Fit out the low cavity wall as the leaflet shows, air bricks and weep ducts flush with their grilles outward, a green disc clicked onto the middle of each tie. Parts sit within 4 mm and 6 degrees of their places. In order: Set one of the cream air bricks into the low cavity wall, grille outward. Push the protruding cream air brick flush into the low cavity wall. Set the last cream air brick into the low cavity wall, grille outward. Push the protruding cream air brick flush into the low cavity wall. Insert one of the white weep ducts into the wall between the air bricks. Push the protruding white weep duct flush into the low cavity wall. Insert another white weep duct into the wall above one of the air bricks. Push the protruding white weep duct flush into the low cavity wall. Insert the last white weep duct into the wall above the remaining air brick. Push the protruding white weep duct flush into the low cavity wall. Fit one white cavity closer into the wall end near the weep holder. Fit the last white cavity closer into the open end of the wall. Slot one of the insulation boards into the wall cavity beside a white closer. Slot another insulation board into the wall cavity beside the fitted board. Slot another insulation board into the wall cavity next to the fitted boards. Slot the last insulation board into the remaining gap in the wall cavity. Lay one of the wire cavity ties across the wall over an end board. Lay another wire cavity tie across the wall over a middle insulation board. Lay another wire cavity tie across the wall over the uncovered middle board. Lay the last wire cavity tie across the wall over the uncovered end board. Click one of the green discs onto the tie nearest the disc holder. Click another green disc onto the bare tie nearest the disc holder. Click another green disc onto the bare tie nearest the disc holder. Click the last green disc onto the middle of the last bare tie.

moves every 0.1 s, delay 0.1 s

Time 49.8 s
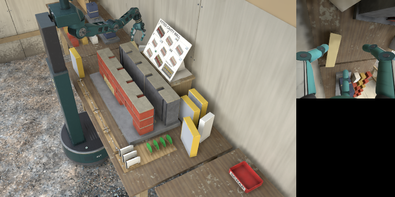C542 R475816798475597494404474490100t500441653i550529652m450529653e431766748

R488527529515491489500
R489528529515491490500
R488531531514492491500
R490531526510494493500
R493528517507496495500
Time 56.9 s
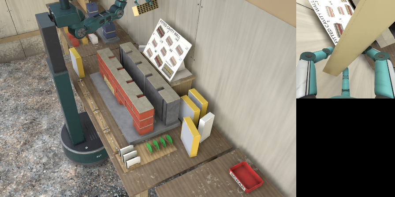C542 R502709733543587478436547561073t500456653i539523653m461522652e447728741

R507496443500510492500
R505499443501510492500
R504501443501510492500
R503504442502510492500
R502506442503510492500
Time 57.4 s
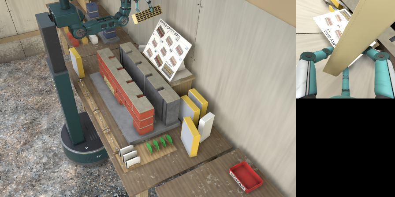C542 R505709703551581472455553572073t500456653i539523653m461522652e457736726

R501508443504510493500
R501509443504510493500
R500511443504510494500
R499512444505510494500
R499513444506510494500
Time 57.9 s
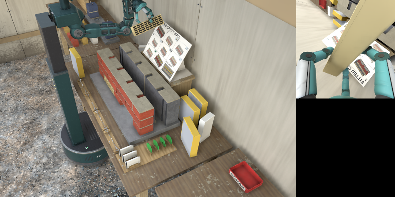C542 R506714673556577469475551582073t500456653i539523653m461522652e465744704

R498514448505510494500
R498509467503507497500
R499503488501503499500
hold
hold
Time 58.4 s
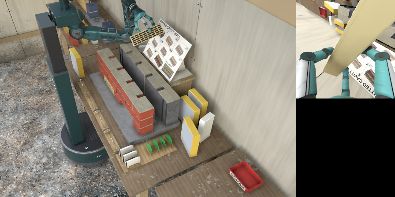C542 R506718658557576468486547587073t500456653i539523653m461522652e466748692

hold
hold
R499507477503504498500
R498514455506509496500
R496519443508512495500
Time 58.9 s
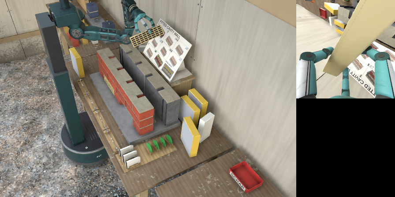C542 R506721651557576467493544589073t500456653i539523653m461522652e466750685

R496519443508512495500
R495520445508511496500
R495520447508512497500
R494520447509512497500
R493520447509513497500
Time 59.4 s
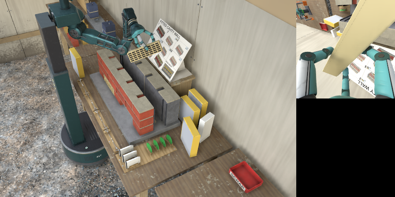C542 R504731622555577467515529594073t500456653i539523653m461522652e460756661

R491521446509513498500
R491522447509513498500
R490522448509513498500
R488522449509513499500
R486523450509514499500
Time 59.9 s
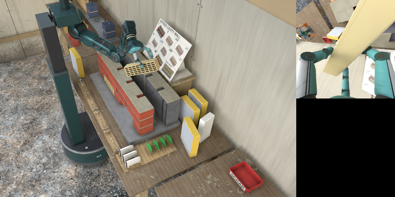C542 R500742596551580468536514592073t500456653i539523653m461522652e454758647

R485524450509514499500
R484525451509514500500
R482525452509514501500
R479525454509514501500
R477526456508514501500
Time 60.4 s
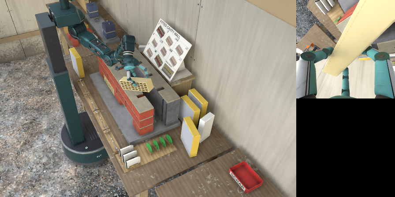C542 R490757568542586472560498580073t500456653i539523653m461522652e443754630

R474527458508514501500
R471529460508514502500
R468529463507515502500
R465530467507515502500
R461530471507515502500
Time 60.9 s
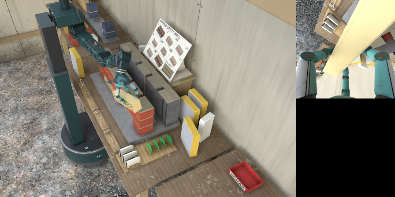C542 R477771549533591474577490563073t500456653i539523653m461522652e436749621

R459530476507514503500
R456530482506514503500
R453529487506514503500
R451529493505514503500
R450528498505514503500
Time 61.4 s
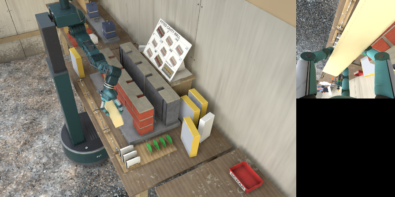C542 R451789539522595479592488538073t500456653i539523653m461522652e423750613

R450528502505514503500
R450528503504514503500
R450529504503513503500
R451529504503513503500
R452530504503513502500
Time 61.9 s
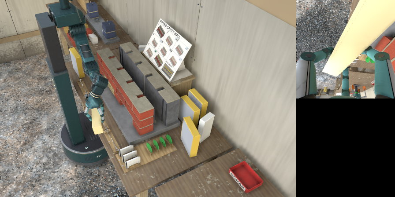C542 R427803540513597481598490516073t500456653i539522653m461522652e414762612

R452531504503513502500
R453534505502513502500
R455534505501512502500
R461533505501511502500
R468528505500509501500
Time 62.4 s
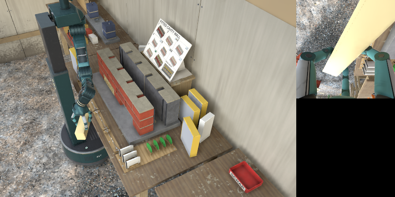C542 R403820541506598482599493493073t500456653i539522653m461522652e402774613

R482517503500505501500
R493507501
hold
hold
hold
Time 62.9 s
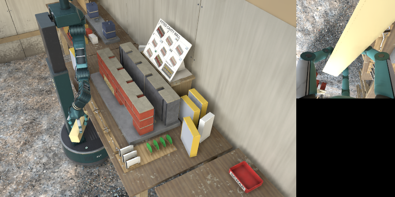C542 R396826542504598482599494486073t500456653i539522653m461522652e397778614

hold
R500496501
R501490501e500491500
R501483500e500482500
R500480500e500478500
R499485501e499484500
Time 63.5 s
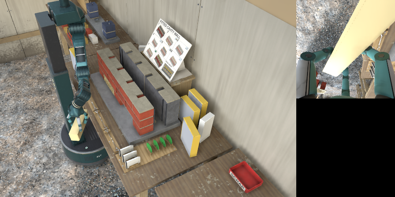C542 R397821542503598482599494487073t500456653i539522653m461522652e398774614

R499492501
hold
hold
hold
R500499500
hold
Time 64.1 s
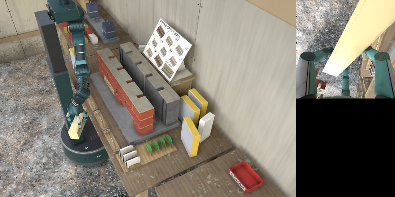C542 R396819542503598482599494487073t500456653i539522653m461522652e398770614

B497500506
B492500517
B486500530
R500500500 B481499542
B476499552
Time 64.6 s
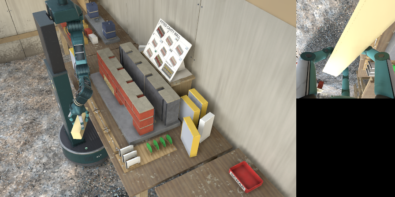C542 R401818543504598482600494492073t500456653i539522653m461522652e398770614

B472498562
R500499500 B468498569
B466498575
R500499500 B464497577
R500500500 B463497581
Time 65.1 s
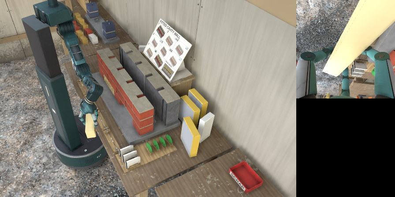C542 R421818547509598484598494519073t500456653i539522653m461522652e399770615

B462497580
B464497577
B465497575
B468498569
B471498560
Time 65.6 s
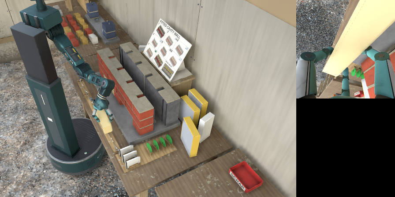C542 R438819556513598487590494543073t500456653i539522653m461522652e399770617

B476498552
B481499542
R500499500 B486499530
B492499518
R499499500
